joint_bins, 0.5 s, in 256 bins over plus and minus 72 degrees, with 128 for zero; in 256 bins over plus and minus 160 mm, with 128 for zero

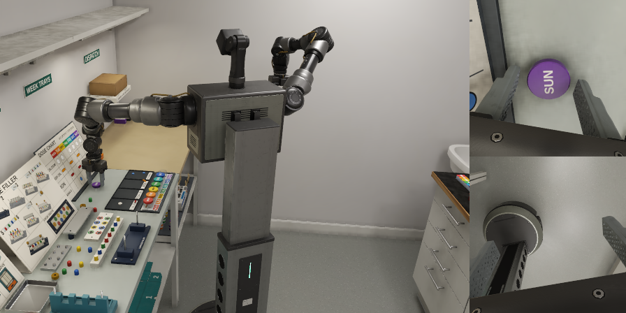R joints -34 136 28 103 -66 32 135, 485 -446 1288, 0 0 -100, 0 -100 0, 110. L joints 82 51 -123 71 -50 7 -106, 513 516 923, 0 0 -100, -64 -76 0, 58. Torso joints 920. Base. Camera -1455 694 1932, 83 -39 -41, -40 -91 5

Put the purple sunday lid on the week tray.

128 128 128 128 128 128 128 255 128 128 128 127 128 128 128 75 128 128 128 128
